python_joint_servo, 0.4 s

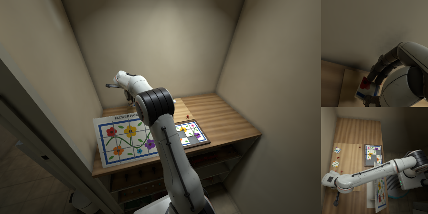R joints -6 35 72 -44 53 38, 825 26 952, 0 0 -100, 87 -49 0, 33, tips 21 40 176, 33 92 177, 9 96 178, -14 60 80, -31 59 73. Torso joints 438. Base. Camera 22 123 1517, 72 -31 -62, -39 -92 0
arm.servo_j([-0.113, 0.611, 1.254, -0.761, 0.925, 0.664])
arm.gripper.move(0.033)
arm.move_thumb(0.021, 0.040, 0.176)
arm.move_index(0.033, 0.092, 0.177)
arm.move_middle(0.009, 0.096, 0.178)
arm.move_ring(-0.014, 0.060, 0.080)
arm.move_little(-0.031, 0.059, 0.073)
torso.move(0.438)
base.move(0.000, 0.000, 0.000)

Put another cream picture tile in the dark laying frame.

arm.servo_j([-0.125, 0.603, 1.169, -1.039, 1.380, 0.938])
arm.gripper.move(0.018)
arm.move_thumb(0.022, 0.048, 0.175)
arm.move_index(0.033, 0.091, 0.177)
arm.move_middle(0.009, 0.092, 0.177)
arm.move_ring(-0.014, 0.061, 0.080)
